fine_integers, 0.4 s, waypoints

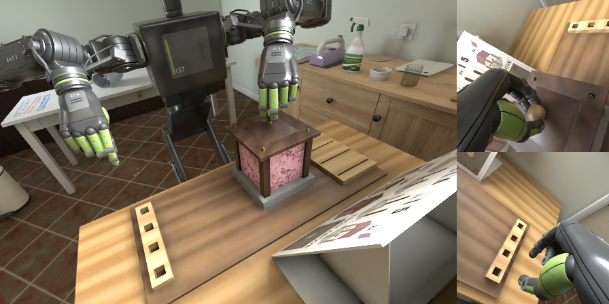R 452 -319 1028, 0 0 -100, 100 -1 0, 17, tips 15 24 125, 15 69 125, 6 43 74, -10 40 66, -22 39 60. L 540 20 1044, -4 2 -100, -77 63 5, 19, tips 13 -31 125, 23 -65 124, 4 -63 123, -10 -40 65, -21 -39 58. Base. Camera 911 -247 1277, -75 31 -59, 46 88 -12
45210,-31879,102765,-22266,-22148,-73,1693,1529,2426,12451,1535,6939,12550,638,4299,7362,-1032,3987,6606,-2154,3912,5971,53994,2047,104422,13291,-28116,-546,1853,1259,-3083,12541,2267,-6521,12445,384,-6350,12297,-974,-4004,6506,-2149,-3920,5834,0,0,0

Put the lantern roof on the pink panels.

45204,-31887,102715,-22272,-22148,-70,1710,1562,2357,12460,1521,6900,12547,673,4278,7251,-1043,3995,6625,-2130,3909,5969,53972,2060,104337,13284,-28110,-563,4481,1338,-1548,12448,2267,-7858,12508,433,-7770,12468,-978,-4009,6513,-2127,-3904,5889,5,30,0
